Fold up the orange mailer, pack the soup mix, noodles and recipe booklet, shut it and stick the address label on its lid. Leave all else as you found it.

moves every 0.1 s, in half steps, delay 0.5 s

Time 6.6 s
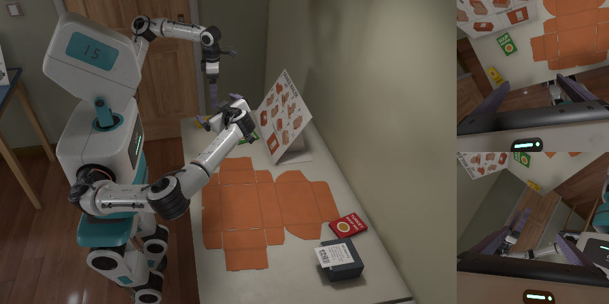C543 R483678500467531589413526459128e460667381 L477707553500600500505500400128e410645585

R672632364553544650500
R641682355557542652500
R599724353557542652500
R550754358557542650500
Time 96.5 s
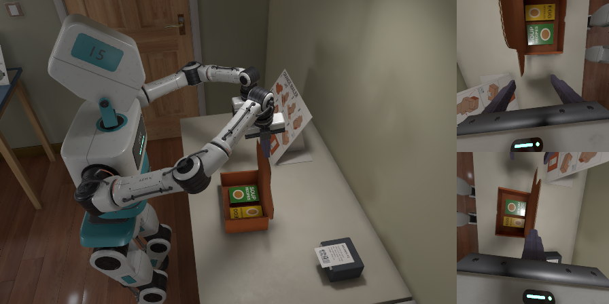C543 R526713471513598516598485510000e470672408 L515734526501600500402501482095e456688571

R474562497
R480562499
R484556499
R494554498
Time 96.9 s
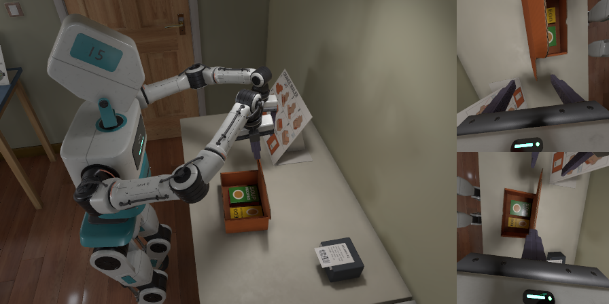C543 R517714470514598516598484510000e470672400 L522731522500600500401500490095e461685560

R502522488
R505462470
R512436448494500504500
R526454423488500510500e492472496
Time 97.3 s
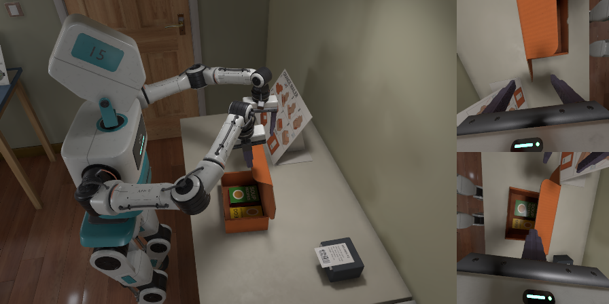C543 R511725469513598515598486510000e470677394 L523732522500600500401500490095e461686560

R539484411484502513500e494480498
R547502408482502513500
R551524418484500511500
R556548438490500506500
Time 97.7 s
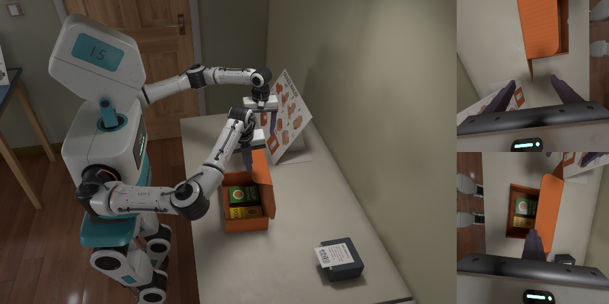C543 R512723465512598515599486510000e470678391 L523732522500600500401500490095e461685560

R553558458494500504500
R543552475
R528536487498500498500
R512514496
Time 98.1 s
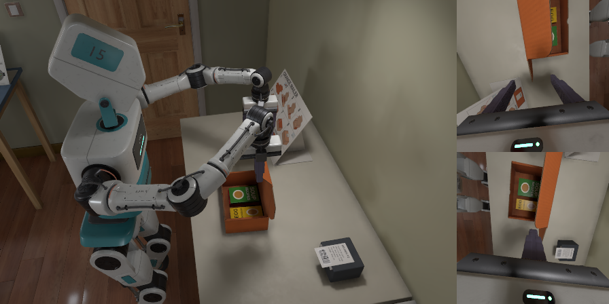C543 R519719448504600505599496510000e469674391 L523732522500600500401500490095e461685560

hold
hold
R500500500
hold
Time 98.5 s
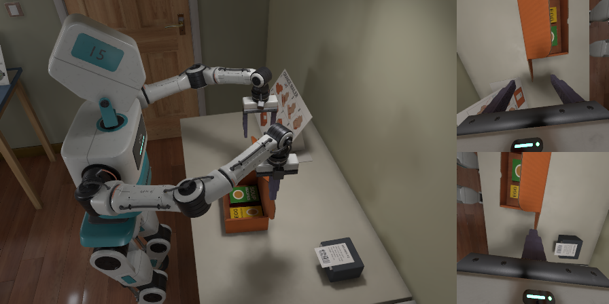C543 R531731437499600500599501511000e471680395 L523732522500600500401500490095e461685560

hold
hold
R502500502
hold
hold
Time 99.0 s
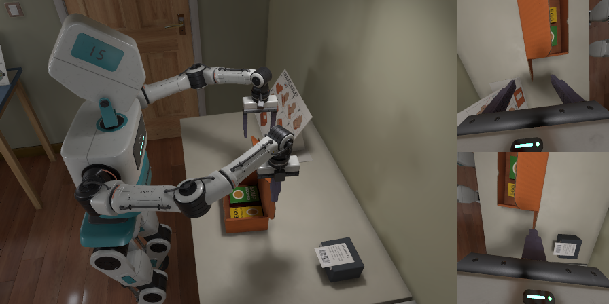C543 R532732437500600500599500511000e471681395 L523732522500600500401500490095e461685560

hold
R500506500500500502540 L500504502500500502460
R500510502 L500510502500500502460
R502512502500500502500 L500512502500500502460
R502512502500500502500 L500512502500500502460
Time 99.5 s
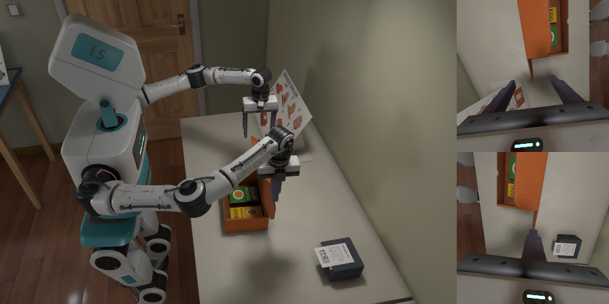C543 R532732437500600500599500511000e471681395 L523732522500600500401500490095e461685560

R500516502500500502500 L498518502500500502468
R500522502500500502500 L498524500500498502500
R500532500 L500532500
R500536500 L500536500
R500524500 L500524500
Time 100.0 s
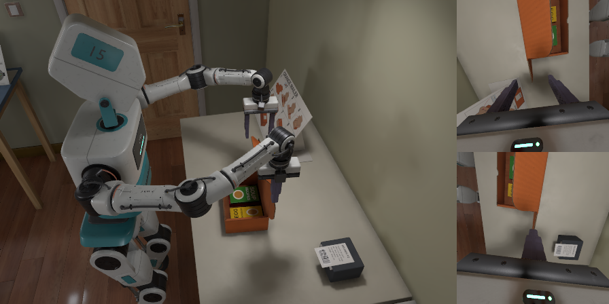C543 R532734437499600500599501511001e472682396 L523734523499600500401499490072e461686560

hold
hold
hold
hold
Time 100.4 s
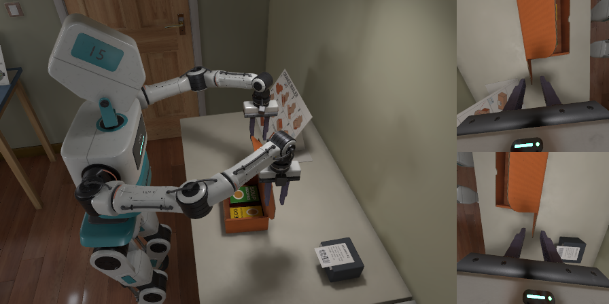C543 R532739438497600500599503511040e472684396 L523739523498600500401498489040e461689560

R500500500500500500460 L500500502500500500460
hold
hold
hold
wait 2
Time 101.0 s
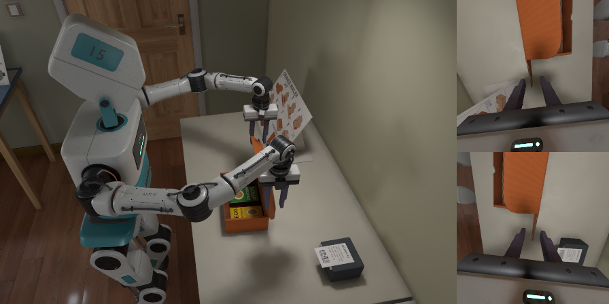C543 R532742438497600500599503511040e472686396 L523742523498600500401498489040e461691561

hold
L498500498
R496500498498508500500e498490498 L494500498500494502500
R488500498498524500500 L488500496500478502500
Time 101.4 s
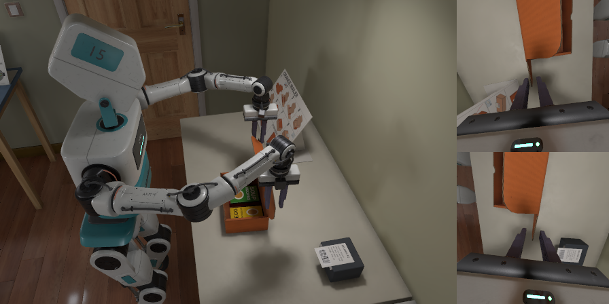C543 R532742438497600500599503511025e472686396 L523742523498600500401498489010e461691561

R482500499498534502500 L484500495500468502500
R480498499498538502500 L484500493500464502500
R480498503498538502500 L484500493500462500500
R480498505498536500500 L482500493500462500500
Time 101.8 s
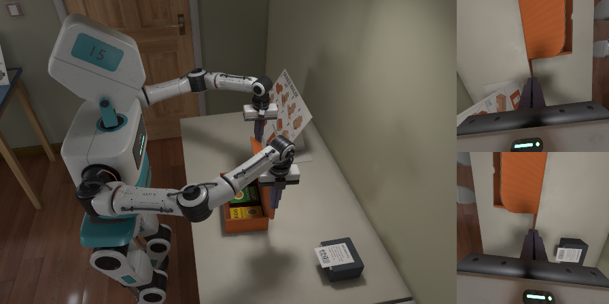C543 R532742438498600500599502511002e472686395 L523742523498600500401498488002e461691561

R482500507498536500500 L484500491500464502500
R482500507498538502500 L486500488500464502500e498494504
R482500509498538502500 L486500488500462502500
R482500511498536500500 L486500488500462500500
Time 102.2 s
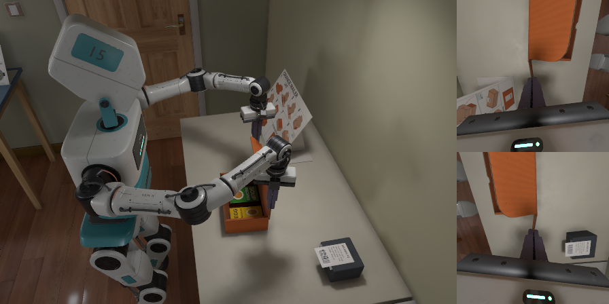C543 R529742437497600500599503488002e471685392 L520742522497600500405497468002e461691563

R484500511500536500500 L488500486502462500500
R484500513500536502500 L490500486500462502500
R486500514500538502500 L490500486500464502500
R486500514498538500500 L489500484500464500500
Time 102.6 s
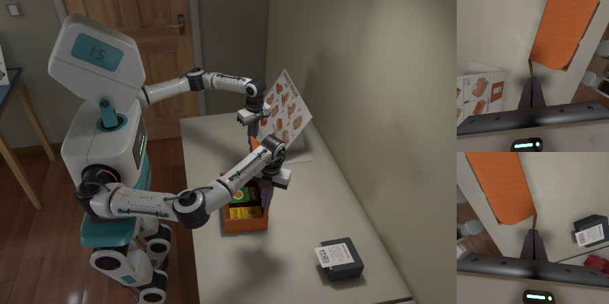C543 R525742438498600500592502460002e471685389 L516742520497600500418498442002e460691565

R486498514498536500500e500492506 L491500484500462500500
R488500514500536502500e498490504 L493500482500462500500
R491500516500536502500 L493500482500464500500
R493498518498536500500 L495500482500464500500e504492492
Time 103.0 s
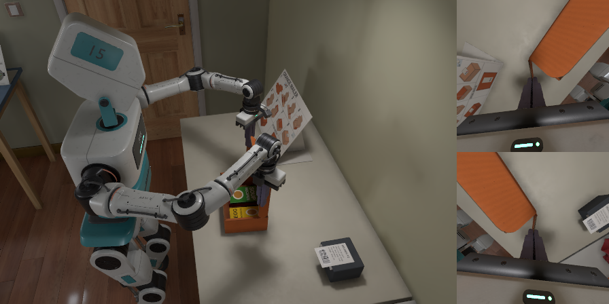C543 R521742440498600500577502436002e470684388 L513742517497600500438498421002e459692565

R493500518498536500500 L495500482500464500500
R493500518500536500500 L497500482500462500500
R495500518500536502500 L499500482500462500500
R497500518500536500500 L501500482500464500500
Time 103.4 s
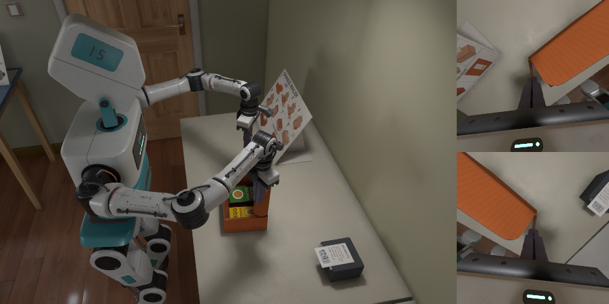C543 R518742443498600500556501417002e470683388 L511741514497600500463499407002e460692564

R497500518498538500500 L501500482500464500500
R499500518498538500500e502492514 L501500482500464500500
R492504512502528492500e498490490 L496506486502472492500
R480514505503514476500 L482514491503486476500
